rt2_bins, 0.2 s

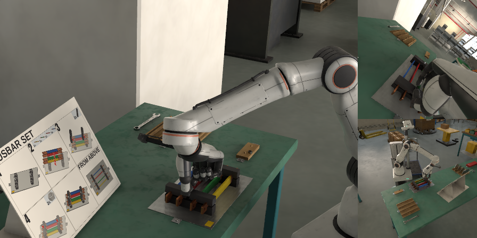R 418 350 921, 2 -6 -100, 36 -93 6, 4, tips 24 49 155, 26 85 157, 9 62 104, -14 57 91, -30 55 84. Base. Camera -545 1387 1772, 64 -65 -41, -70 -72 4

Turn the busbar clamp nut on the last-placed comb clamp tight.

0 129 127 128 127 129 209 248 128 128 128 128 128 128 128 128 128 128 128 130 129 128 129 128 128 128
